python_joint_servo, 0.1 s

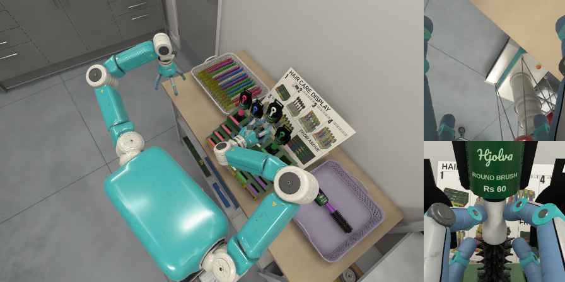R joints 132 30 -104 119 38 -103 -97, 507 -38 275, 99 -13 0, -9 -70 -70, 38, tips 0 -16 122, 18 0 122, 0 35 123, -35 0 122. L joints 78 96 -49 101 -71 107 12, 401 457 201, 0 -1 -100, 96 -30 1, 126, tips 0 73 123, 73 0 123, 0 -73 123, -73 0 123. Torso joints 324. Base. Camera 23 -188 981, 34 31 -89, 72 -69 4
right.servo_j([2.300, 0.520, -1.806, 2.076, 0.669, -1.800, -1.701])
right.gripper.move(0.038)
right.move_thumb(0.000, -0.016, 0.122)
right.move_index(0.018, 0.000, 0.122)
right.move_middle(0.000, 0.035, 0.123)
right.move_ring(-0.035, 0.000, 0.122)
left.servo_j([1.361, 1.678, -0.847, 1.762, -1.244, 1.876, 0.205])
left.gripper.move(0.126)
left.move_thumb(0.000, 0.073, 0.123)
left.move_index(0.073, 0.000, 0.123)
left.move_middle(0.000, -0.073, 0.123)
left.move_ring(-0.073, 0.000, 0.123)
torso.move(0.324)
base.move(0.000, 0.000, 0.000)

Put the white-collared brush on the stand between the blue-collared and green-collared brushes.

right.servo_j([2.294, 0.516, -1.812, 2.060, 0.668, -1.796, -1.704])
right.gripper.move(0.023)
right.move_thumb(0.001, -0.007, 0.118)
right.move_index(0.000, -0.003, 0.112)
right.move_middle(0.004, 0.018, 0.118)
right.move_ring(-0.019, -0.003, 0.117)
